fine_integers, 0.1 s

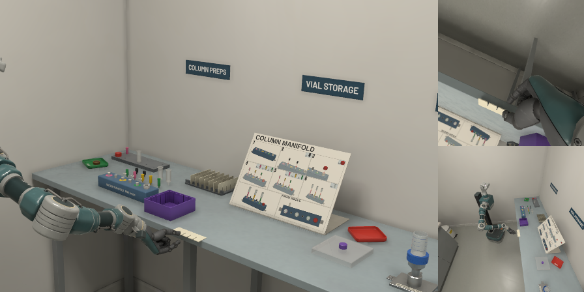R 622 -303 840, 100 4 1, 1 0 -100, 7, tips 15 31 124, 16 62 125, 6 44 74, -10 40 66, -22 39 59. Base. Camera -121 -1836 1633, 49 83 -27, 87 -50 3
62157,-30303,83954,-12221,11752,-11779,670,1528,3110,12449,1555,6186,12517,611,4374,7448,-997,4030,6570,-2164,3908,5917,0,0,0

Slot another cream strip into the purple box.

62134,-30357,83961,-12184,11828,-11830,721,1492,3110,12451,1484,6269,12552,614,4364,7419,-1002,4039,6499,-2118,3909,5858,4,-14,0
